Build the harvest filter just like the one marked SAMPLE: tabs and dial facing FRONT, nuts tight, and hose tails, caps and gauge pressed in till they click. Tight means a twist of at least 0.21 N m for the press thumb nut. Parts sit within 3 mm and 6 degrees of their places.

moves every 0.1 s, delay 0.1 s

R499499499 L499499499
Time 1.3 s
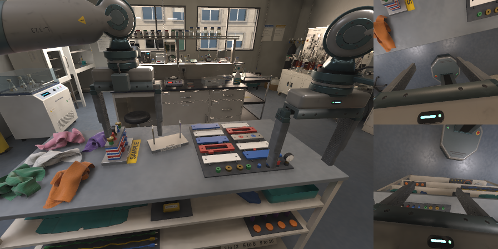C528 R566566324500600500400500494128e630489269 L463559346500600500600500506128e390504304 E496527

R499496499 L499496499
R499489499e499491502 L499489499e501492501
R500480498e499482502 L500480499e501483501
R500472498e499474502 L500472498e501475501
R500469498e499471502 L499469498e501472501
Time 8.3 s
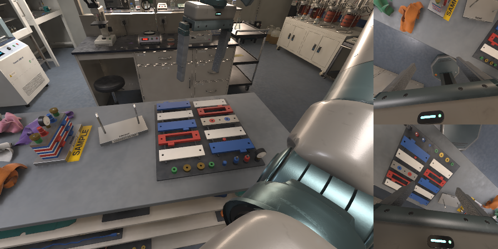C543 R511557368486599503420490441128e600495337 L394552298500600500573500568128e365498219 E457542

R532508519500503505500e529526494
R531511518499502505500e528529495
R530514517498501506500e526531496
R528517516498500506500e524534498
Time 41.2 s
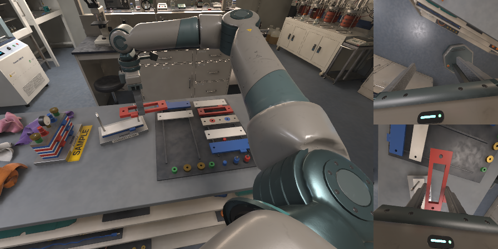C543 R447604386501600500531499405055e531530376 L373552224501600500573500568128e359521148 E457542

R435496513501494501500e429501488
R438500513501493501500
R444504512501493501500
R458507509501494501500
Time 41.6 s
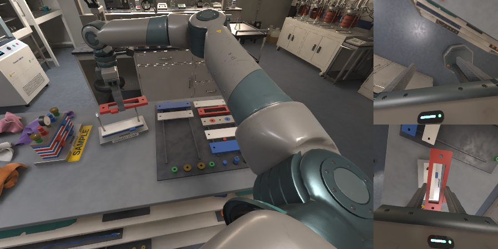C543 R426603390501600499538499407055e509531372 L373552224501600500573500568128e359521148 E457542

R473507506501495501500
R487506504501496501500
R496502502
hold
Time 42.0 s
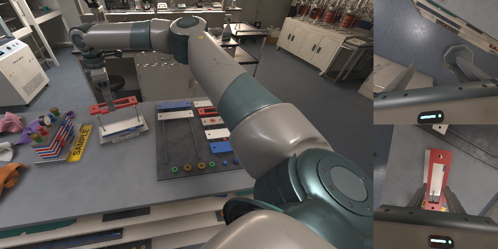C543 R419605392500600500542500409055e502534370 L373552224501600500573499568128e359521148 E457542

hold
hold
hold
hold
R502499500
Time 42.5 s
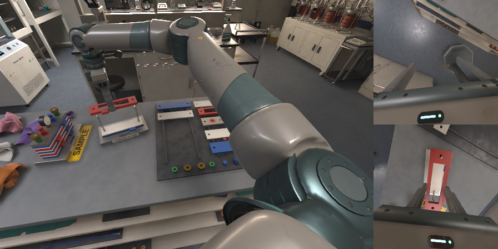C543 R419605392500600500543500410055e502534370 L373552224501600500573499568128e359521148 E457542

R503499500
hold
hold
hold
R502501500
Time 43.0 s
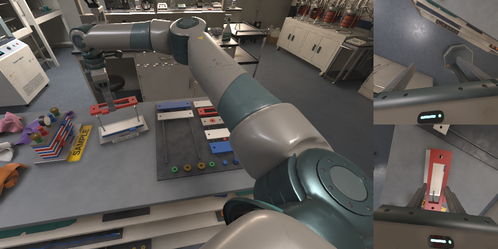C543 R419605392500600500543500410055e502534370 L373552224501600500573499568128e359521148 E457542

R503503501500501500500
R503506501
R503508500
R502512500
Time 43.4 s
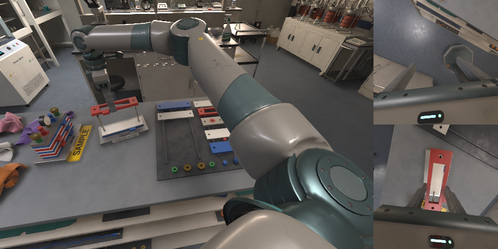C543 R420607393500600500542500409055e502535370 L373552224501600500573499568128e359521148 E457542

R502516500
R501526500e494514501
R501535500e495518501
R501543499e494522501
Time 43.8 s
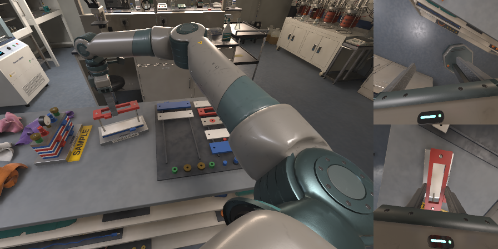C543 R420615393500600500542500409055e502539371 L373552224501600500573499568128e359521148 E457542

R502546499e496524501
R502543499
R502538500
R501528500
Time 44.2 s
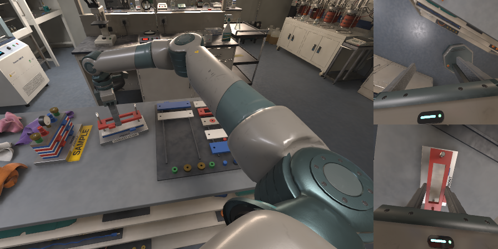C543 R420629392500600500542500409055e501546371 L373552224501600500573499568128e359521148 E457542

R502520500
hold
R501504499
hold
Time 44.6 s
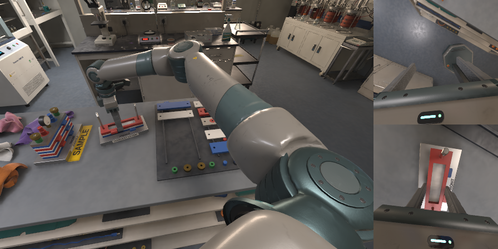C543 R420634393500600500542500409055e501549371 L373552224501600500573499568128e359521148 E457542

hold
hold
R502499500500500500510
R502499500500500500509
hold
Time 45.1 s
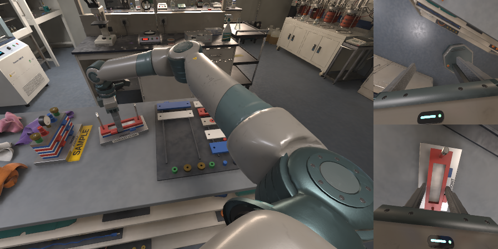C543 R420634393500600500542500409064e501549371 L373552224501600500573499568128e359521148 E457542

hold
R501498500500500500509
R501492500
R502482500
R504464500500501500500
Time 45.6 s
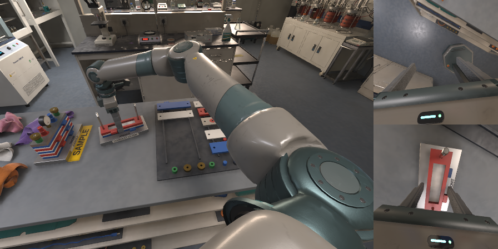C543 R420634393500600500542500409073e501548371 L373552224501600500573499568128e359521148 E457542

R507448502500502500500e505474500
R515438505500504500500e513467501
R524437509500505500500e520467503
R538446515500506500500e533471506
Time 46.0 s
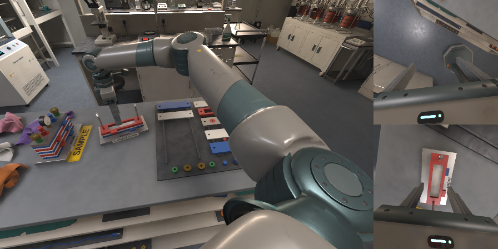C543 R422618394500600500540500408073e505539372 L373552224501600500573499568128e359521148 E457542

R549456520499506500500e542478508
R559472525499506500500e550487510
R564487527499506500500e553495510
R566501528500506500500
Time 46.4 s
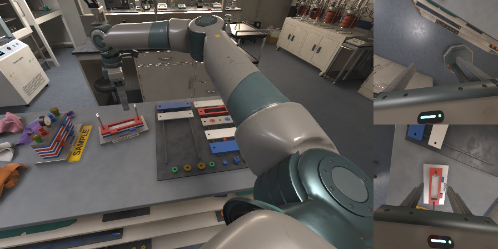C543 R437605400500600500533500406073e521533375 L373552224501600500573499568128e359521148 E457542

R566511527500506499500
R565519527500506499500
R563525526500506499500e548515504
R560532525500506500500e544517503
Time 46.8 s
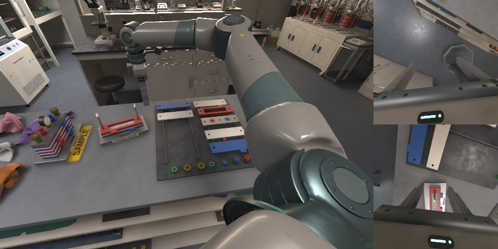C543 R457608409500600500527500404073e539536377 L373552224501600500573499568128e359521148 E457542

R557536523500506500500e541517501
R552541521500506500500
R545543518500506500500
R532539513500506500500
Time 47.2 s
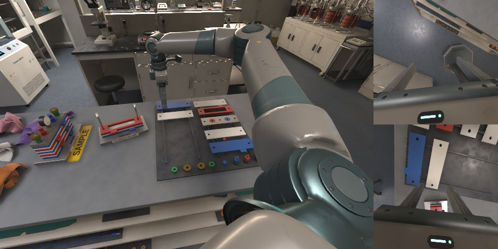C543 R475620416500600500520500402073e551542377 L373552224501600500573499568128e358521148 E457542

R520531507500505500500
R509518503
hold
hold
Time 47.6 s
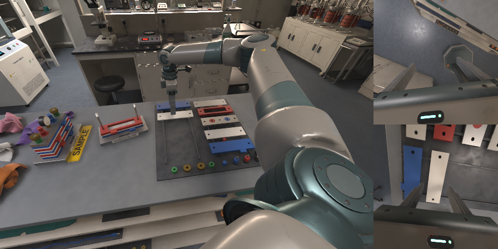C543 R482630419500600500516500401073e554546377 L373552224501600500573500568128e358521148 E457542

hold
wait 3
R500499498
hold
hold
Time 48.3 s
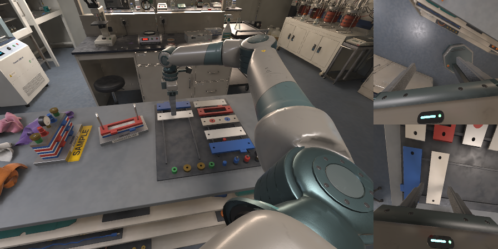C543 R482630419500600500515500401073e554546377 L373552224501600500573500568128e359521148 E457542

R500498499
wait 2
R500505500
R500512500
R500519500
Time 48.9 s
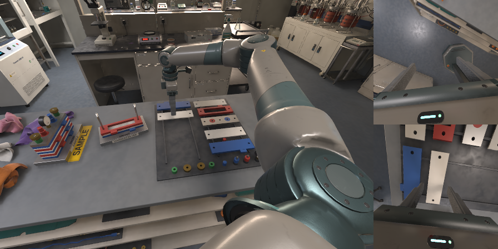C543 R481631419500600500515500401073e554547378 L373552224501600500573500568128e358521148 E457542

R500522499
R501521499
R501518499
R501511499e494502501
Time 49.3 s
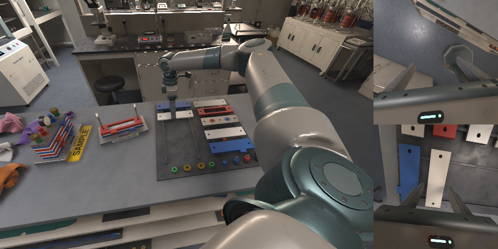C543 R481638419500600500515500401073e553550378 L373552224501600500573500568128e359521148 E457542

Re495501501
hold
R500499499500500500470
hold
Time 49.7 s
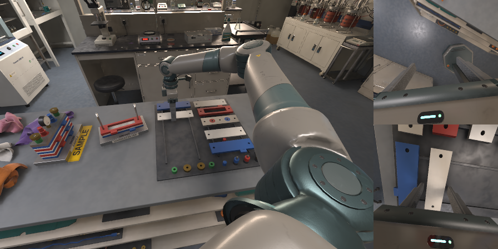C543 R481640419500600500515500401073e553550378 L373552224501600500573500568128e359521148 E457542

hold
hold
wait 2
R501492499
R501482499
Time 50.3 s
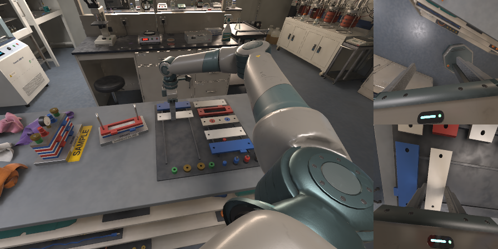C543 R481640419500600500515500401055e553550378 L373553224501600500573500568128e358521148 E457542

R499464499500499500500
R497449498500498500500e500477498
R491438495500497500500
R485435492500496500500
